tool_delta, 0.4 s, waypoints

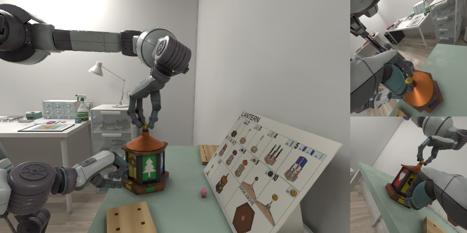R -170 315 562, 44 74 51, 48 -67 57, 0, tips 21 44 153, 24 72 155, 9 54 93. L -101 144 649, 1 100 1, 90 0 -43, 19, tips 21 -36 153, 34 -75 154, 9 -76 154. Base. Camera 371, 0 18 98, 100 -2 0

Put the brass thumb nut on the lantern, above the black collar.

R500500500t500500500i499500500m500500500 L499500500500500500512t500506500i500494500m500494500 B500500500
